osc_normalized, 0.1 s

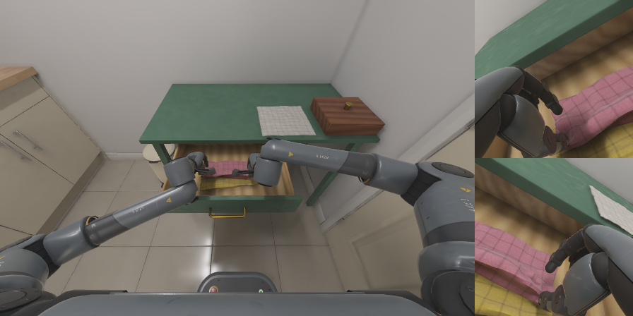R 527 -57 747, 15 13 -98, 98 -12 13, 14, tips 17 25 123, 25 67 125, 6 44 75, -13 40 67. L 538 140 744, 16 -12 -98, -98 -12 -15, 13, tips 17 -26 124, 25 -67 125, 6 -44 75, -13 -40 67. Base. Head 0 49. Camera 128 0 1285, 66 0 -75, 0 -100 0

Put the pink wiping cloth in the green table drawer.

[0.023, 0.014, 0.010, 0.023, 0.000, 0.014, 0.71, 0.000, 0.000, 0.000, 0.000, 0.000, 0.000, 0.000, 0.000, 0.000, 0.000, 0.000, 0.000, 0.026, -0.011, 0.010, -0.014, -0.011, -0.027, 0.71, 0.000, 0.000, 0.000, 0.000, 0.000, 0.000, 0.000, 0.000, 0.000, 0.000, 0.000, 0.000, 0.000, 0.000, 0.000, 0.000, 0.000]
